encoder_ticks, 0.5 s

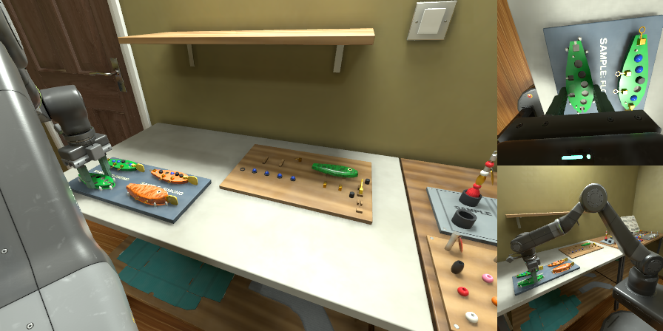R joints -60 51 59 0 70 -29, 430 508 34, 0 0 -100, 100 -2 0, 47. Torso joints 338. Base. Camera 67 -121 421, 78 34 -53, 38 -93 -3
1367,2626,2721,2049,2841,1717,47,338,0,0,2048

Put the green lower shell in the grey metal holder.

1363,2621,2698,2037,2885,1719,43,338,0,0,2048
